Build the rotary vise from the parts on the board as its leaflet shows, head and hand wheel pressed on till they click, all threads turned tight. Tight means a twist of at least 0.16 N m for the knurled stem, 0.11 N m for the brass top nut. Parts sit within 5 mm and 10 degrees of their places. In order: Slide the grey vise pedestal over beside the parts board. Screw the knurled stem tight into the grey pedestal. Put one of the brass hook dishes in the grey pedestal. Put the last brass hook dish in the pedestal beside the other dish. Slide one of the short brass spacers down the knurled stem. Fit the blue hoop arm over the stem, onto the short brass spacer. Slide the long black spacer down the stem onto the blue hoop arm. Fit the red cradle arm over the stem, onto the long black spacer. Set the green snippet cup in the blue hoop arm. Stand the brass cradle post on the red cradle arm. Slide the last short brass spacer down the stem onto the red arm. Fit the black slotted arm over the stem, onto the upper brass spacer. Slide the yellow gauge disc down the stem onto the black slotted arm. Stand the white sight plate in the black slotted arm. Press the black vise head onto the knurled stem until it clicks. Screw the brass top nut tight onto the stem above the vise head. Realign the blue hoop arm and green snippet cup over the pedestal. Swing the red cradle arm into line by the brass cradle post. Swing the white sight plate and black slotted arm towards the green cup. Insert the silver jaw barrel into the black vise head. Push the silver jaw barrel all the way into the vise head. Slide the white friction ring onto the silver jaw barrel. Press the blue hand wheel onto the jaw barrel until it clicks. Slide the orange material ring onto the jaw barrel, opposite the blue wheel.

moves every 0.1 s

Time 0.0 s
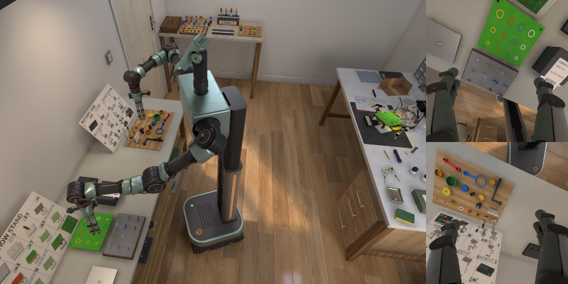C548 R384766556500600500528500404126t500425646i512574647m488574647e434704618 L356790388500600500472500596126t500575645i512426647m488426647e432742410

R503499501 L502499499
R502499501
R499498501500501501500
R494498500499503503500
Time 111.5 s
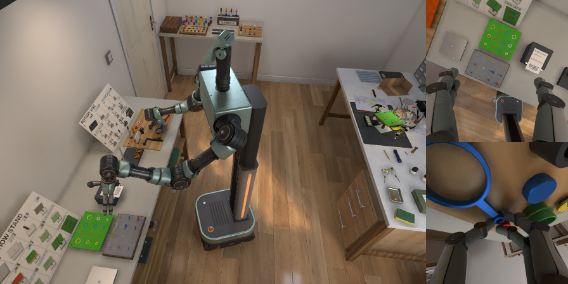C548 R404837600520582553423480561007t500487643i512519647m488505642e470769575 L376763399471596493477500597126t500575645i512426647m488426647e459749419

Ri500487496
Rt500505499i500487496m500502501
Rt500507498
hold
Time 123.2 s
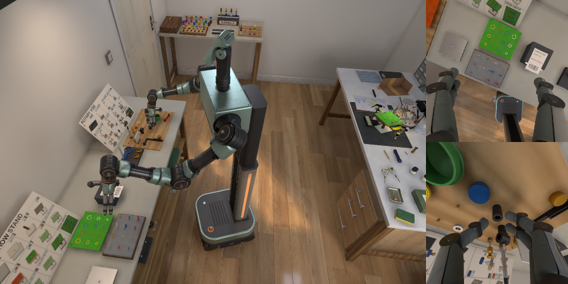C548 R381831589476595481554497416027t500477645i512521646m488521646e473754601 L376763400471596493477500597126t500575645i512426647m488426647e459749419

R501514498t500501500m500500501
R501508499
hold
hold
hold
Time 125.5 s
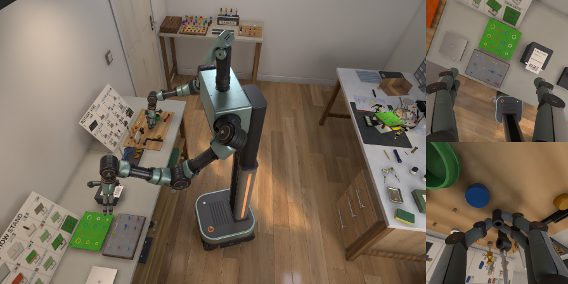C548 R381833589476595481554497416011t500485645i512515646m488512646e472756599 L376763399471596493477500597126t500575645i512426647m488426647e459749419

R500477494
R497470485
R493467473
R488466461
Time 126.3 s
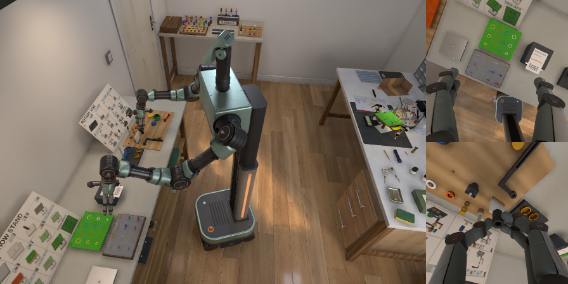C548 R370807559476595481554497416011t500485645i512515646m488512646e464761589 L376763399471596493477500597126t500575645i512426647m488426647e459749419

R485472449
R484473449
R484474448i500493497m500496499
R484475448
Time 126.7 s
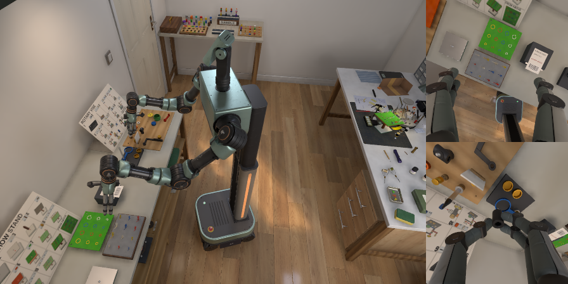C548 R363796537476595481554497416011t500485645i512515646m488512646e453765567 L376763399471596493477500597126t500575645i512426647m488426647e459749419

R484476448
R484477448
R485481450
R486486455
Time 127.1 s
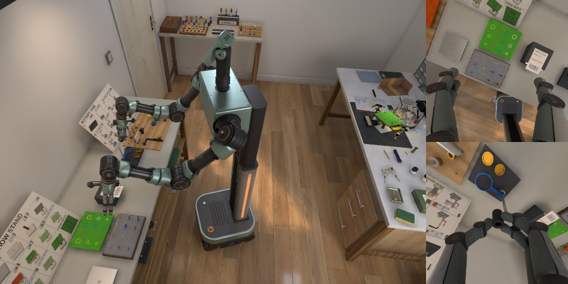C548 R355788515476595481554497416011t500485645i512515646m488512646e443761545 L376763399471596493477500597126t500575645i512426647m488426647e459749419

R490495466t500508497i500492497m500494498
R495506481499500501500t500509497
R499510493
hold
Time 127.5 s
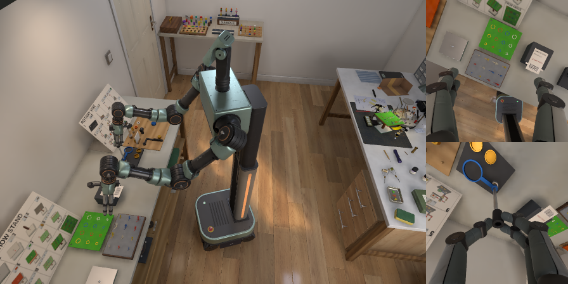C548 R352790507475595481554497416011t500485645i512515646m488512646e441759536 L376763399471596493477500597126t500575645i512426647m488426647e459749419

R501500501t500509496i500491497
Rt500510496m500494498
hold
R501500501m500493498
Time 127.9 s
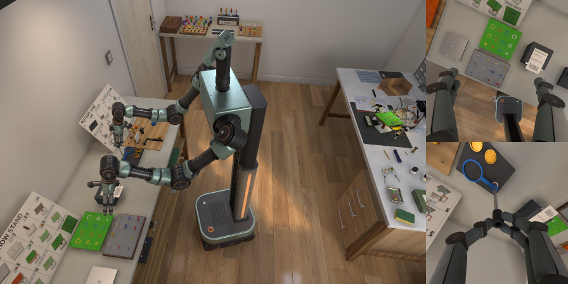C548 R352790507475595480554497416011t500486645i512515646m488512646e441759537 L376763399471596493477500597126t500575645i512426647m488426647e459749419

R500503502501500499500i500490497
R501506502501500498500i500490496
R501508501t500511495m500493497
R501512501
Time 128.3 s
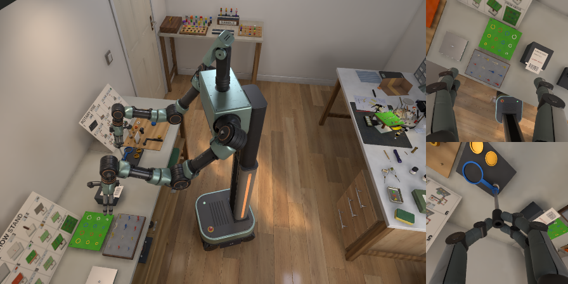C548 R352794508477595481554496416010t500486645i512515646m488512646e441758537 L376763399471596493477500597126t500575645i512426647m488426647e459749419

R501518501
R502526501
R501533500
R501536500
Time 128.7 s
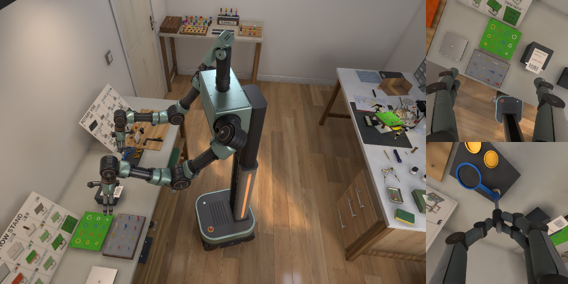C548 R352806508477596481554496416010t500486645i512515646m488512646e443760537 L376763399471596493477500597126t500575645i512426647m488426647e459749419

R502537501
R502534501
R501526501
R501515501
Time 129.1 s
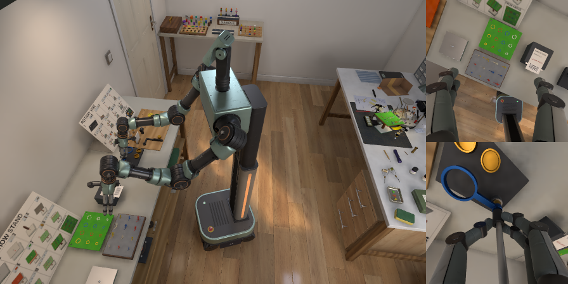C548 R352820508477596481554496416010t500486644i512515646m488512646e444761537 L376763399471596493477500597126t500575645i512426647m488426647e459749419

hold
R502500501
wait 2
Rt500505498i500494498m500496499
Rt500499500i500499500m500499500
Rt500499500i500502500m500502500
Rt500498500i500503500m500503500
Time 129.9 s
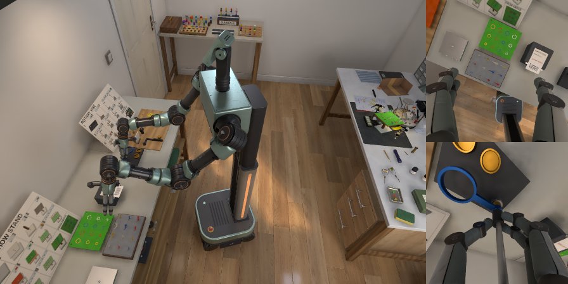C548 R352820508477595481554496416013t500484645i512516646m488513647e444761538 L376763399471596493477500597126t500575645i512426647m488426647e459749419

R501500501t500497500i500504500m500504500
hold
Ri500501500
Ri500499500
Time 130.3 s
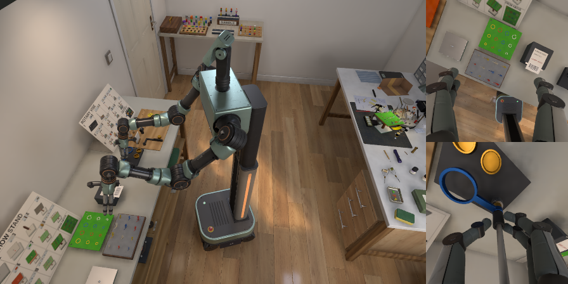C548 R353821508477596481554496416019t500481645i512519646m488517647e444761538 L376763399471596493477500597126t500575645i512426647m488426647e459749419

Rt500499500i500499500m500503500
Rt500498500i500501500
hold
Rt500498501
R504495501m500501500
R509490504
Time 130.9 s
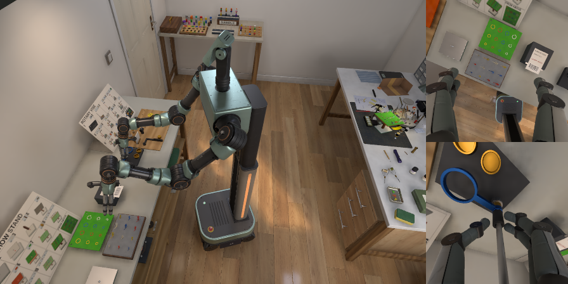C548 R353819508477595481554496416024t500479646i512520646m488520647e444761538 L376763399471596493477500597126t500575645i512426647m488426647e459749419

R515486511
R520483520501499499500
R524487532501498498500
R527495543501498497500
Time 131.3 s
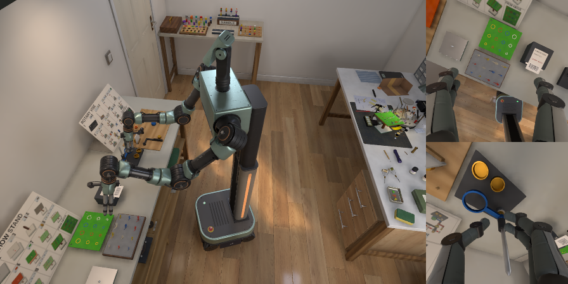C548 R362814519479596482555497417024t500479646i512520646m488520647e451766544 L376763399471596493477500597126t500575645i512426647m488426647e459749419

R528502552502498496500
R527505554503497496500
R526506554503496496500
R525507553503496496500
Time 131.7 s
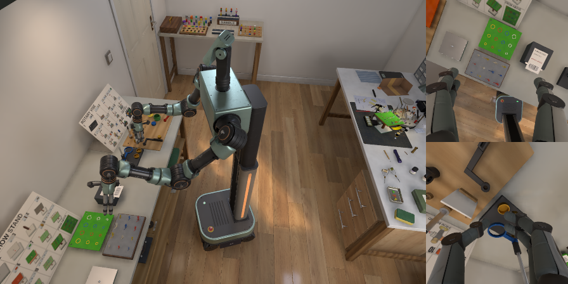C548 R374817542485598485559497419024t500479646i512520646m488520647e460769563 L376763399471596493477500597126t500575645i512426647m488426647e459749419

R526508554503497495500
R525508553503497495500
R525509554503496496500
R525509553503496496500
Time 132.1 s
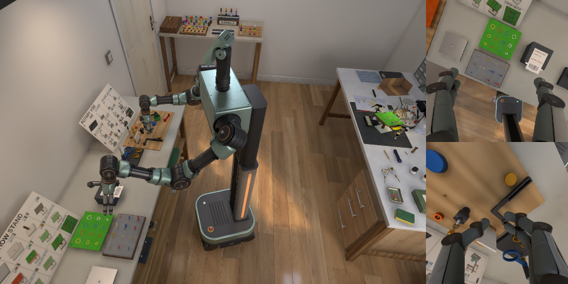C548 R385821566492599489563496422024t500479646i512520646m488520647e467764585 L376763399471596493477500597126t500575645i512426647m488426647e459749419

R525509553504497496500
R525509553504497496500
R525510554503496496500
R525510554503496496500
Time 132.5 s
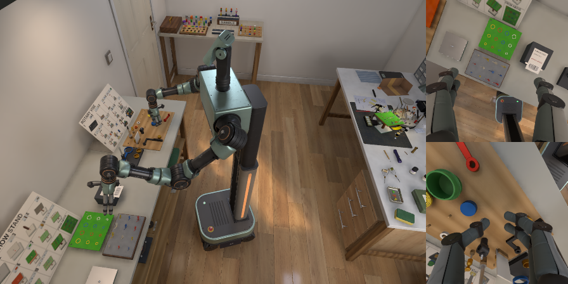C548 R396825589499600493567496426024t500479646i512520646m488520647e474755602 L376763399471596493477500597126t500575645i512426647m488426647e459749419

R524509550503497497500
R521508545503498498500
R517506536502499498500
R513503525502499498500
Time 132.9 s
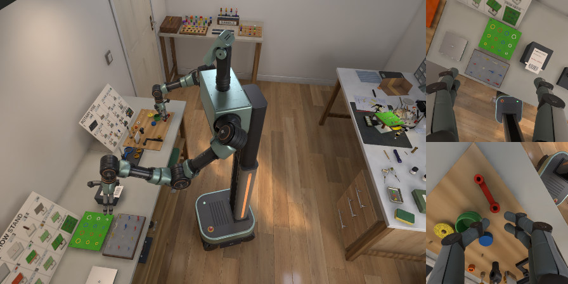C548 R404829607503600497569496427024t500479646i512520646m488520647e478745612 L376763400471596493477500597126t500575645i512426647m488426647e459749419

R508501514
R504500506
hold
hold
hold
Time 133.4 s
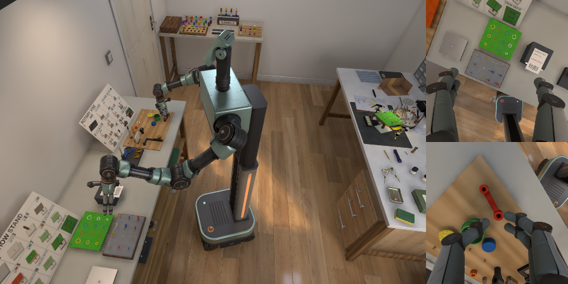C548 R405830610503600498569496428024t500479646i512520646m488520647e478743613 L376763399471596493477500597126t500575645i512426647m488426647e459749419

R502507497500500501500
R502516496499500501500
R502518496
R501515498
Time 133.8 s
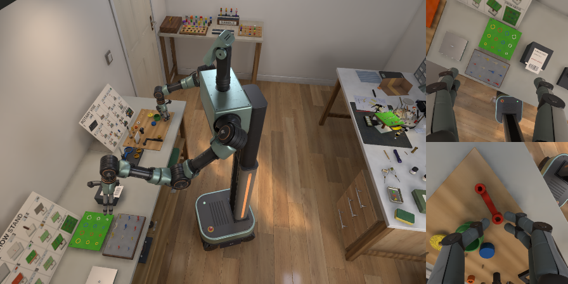C548 R405835609502600497569496428024t500479646i512520646m488520647e478748610 L376763400471596493477500597126t500575645i512426647m488426647e459749419

R501509499
hold
hold
Rt500504500i500497501m500496500
Rt500505500i500491501m500495500
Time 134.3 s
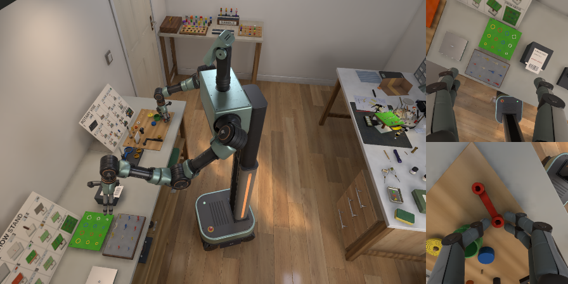C548 R405838609502600497569496428023t500480646i512520646m488520647e478750608 L376763399471596493477500597126t500575645i512426647m488426647e459749419

Rt500505500i500496500m500495500
Rt500505500i500494500m500495500
Rt500501500i500498499m500498500
Rt500508497i500492497m500495498
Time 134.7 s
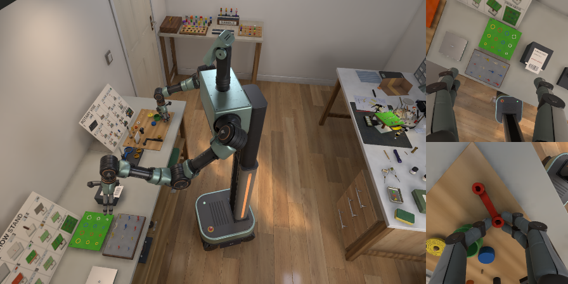C548 R405838609502600497569496428015t500483646i512515647m488515647e478749608 L376763399471596493477500597126t500575645i512426647m488426647e459749419

Rt500515494i500487495m500490496
Rt500520490i500484493m500486494
Rm500488495
Ri500483493m500487495
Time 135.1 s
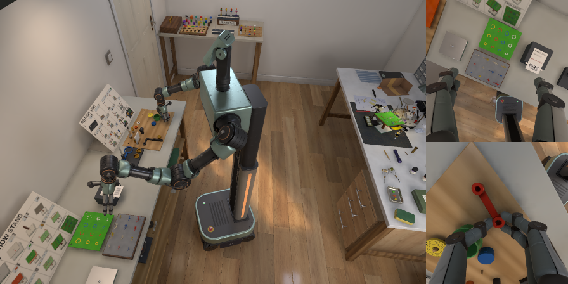C548 R405838609502600497569496428011t500485645i512515647m488513646e478750608 L376763400471596493477500597126t500575645i512426647m488426647e459749419

Rt500512495i500487495m500491497
hold
Rm500492497
hold
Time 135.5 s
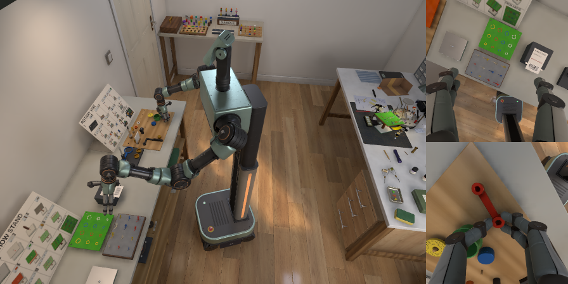C548 R405838609502600497569496428012t500485645i512515647m488513646e478750608 L376763399471596493477500597126t500575645i512426647m488426647e459749419

R501497500
R501489500
R501479498500502500500
R496472487500511500500
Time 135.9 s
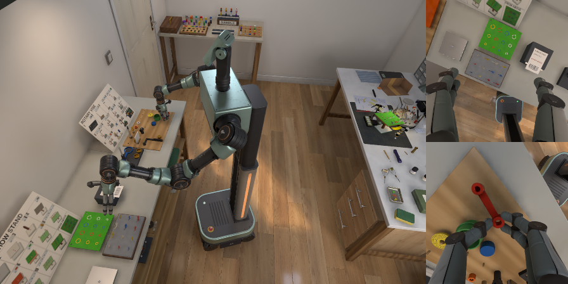C548 R405832608502600497566496425012t500485645i512514647m488513646e478746611 L376763400471596493477500597126t500575645i512426647m488426647e459749419

R489469474500521500500
R482469462500528500500
R479471454500533500500t500514494i500486495m500491496
R478474452500536500500t500515493i500485494m500489495
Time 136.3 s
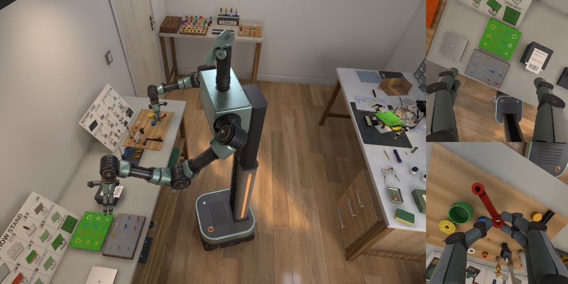C548 R396820591500600496528496404011t500485645i512514647m488513646e475748608 L376763399471596493477500597126t500575645i512426647m488426647e459749419

R479476455500537500500t500517492i500483493m500488495
R480479457500536500500t500518492
R481480458500535499500
R481480457499536500500
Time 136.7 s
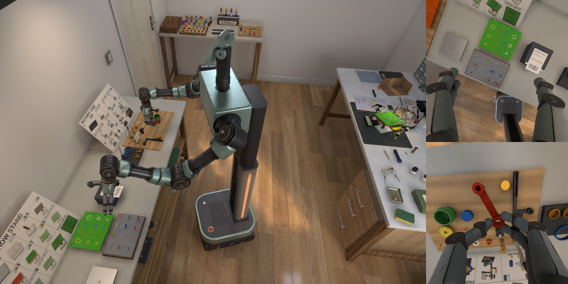C548 R387811573499600496475496403011t500485645i512514647m488513646e466758594 L376763400471596493477500597126t500575645i512426647m488426647e459749419

R482482459500536500500
R482483460500536500500
R482483460500535500500
R481482459500536500500
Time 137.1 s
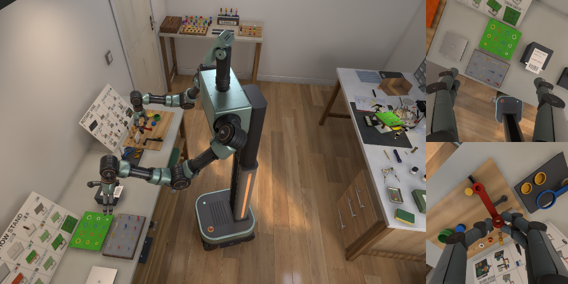C548 R378804555497600497429496430011t500485645i512514647m488513646e457764576 L376763399471596493477500597126t500575645i512426647m488426647e459749419

R482483460500536500500
R481483459500536500500
R481483458500536500500
R480484457500535500500
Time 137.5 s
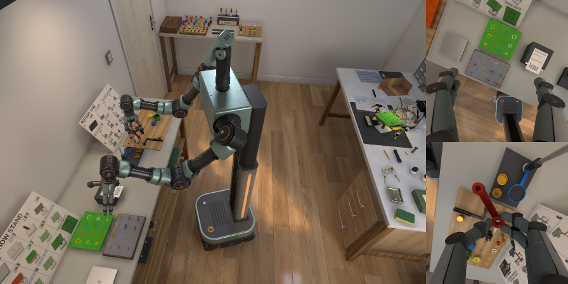C548 R369797538497600499403497477011t500485645i512514647m488513646e447763556 L376763399471596493477500597126t500575645i512426647m488426647e459749419

R480484455500535501500
R478484453500536501500
R478485453499535500500
R477487452499533500500
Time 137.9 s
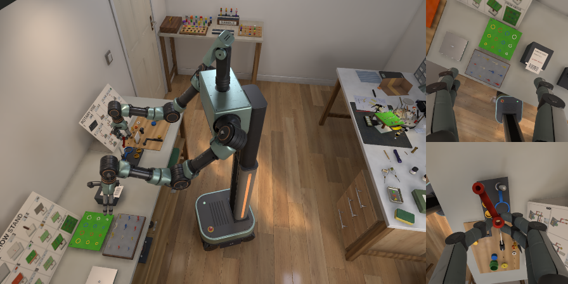C548 R358791517497600500404497529011t500485645i512514647m488513646e437755537 L376763399471596493477500597126t500575645i512426647m488426647e459749419

R480493457500528501500
R487502472500520501500
R495509487500511501500
R500507497499505501500
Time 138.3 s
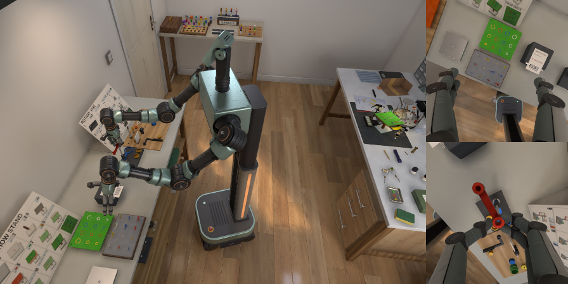C548 R353793506497600502415496552011t500485645i512514647m488513646e431746528 L376763399471596493477500597126t500575645i512426647m488426647e459749419

Rt500513495i500486495m500493498
Rt500512495
hold
Rm500492497
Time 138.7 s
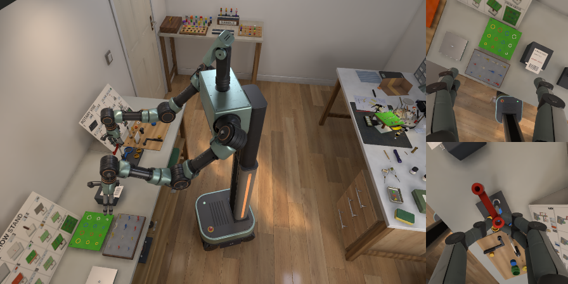C548 R353793506496600501415496553012t500485645i512514647m488513646e431747528 L376763399471596493477500597126t500575645i512426647m488426647e459749419

hold
R501499501
R501500502
hold
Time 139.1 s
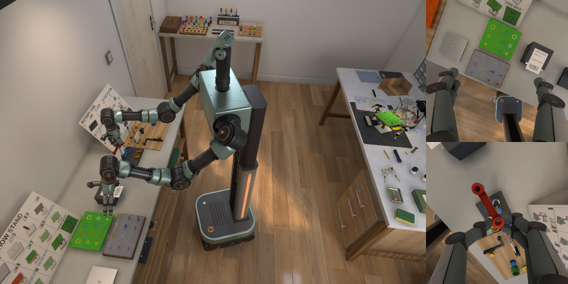C548 R353793507496600501415496553012t500485645i512514647m488513646e431747528 L376763399471596493477500597126t500575645i512426647m488426647e459749419

R502499501
hold
hold
R502500501498501500500
R503502502496502501500
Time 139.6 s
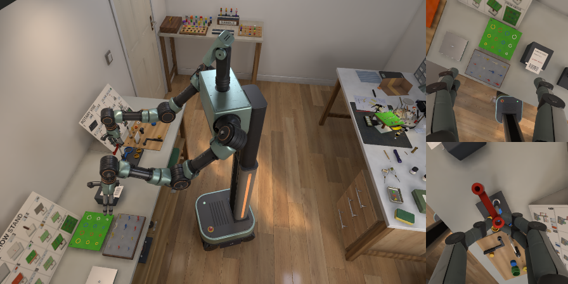C548 R353793507496600500415497553012t500485645i512514647m488513646e431747528 L376763399471596493477500597126t500575645i512426647m488426647e459749419

R503504503496502501500
R502506503
R501507501499501500500
R502510500
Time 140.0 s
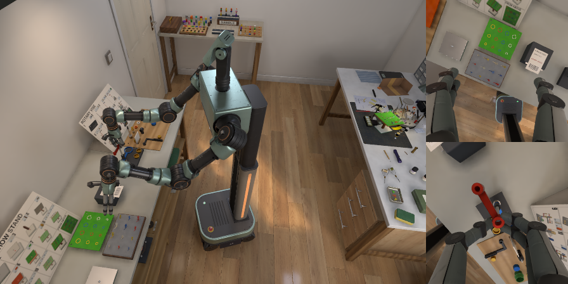C548 R353796507496600497417498555012t500485645i512514647m488513646e433749530 L376763399471596493477500597126t500575645i512426647m488426647e459749419

R502517500
R502524501
R502530501t500514494
R502533501t500515493i500484493m500490496
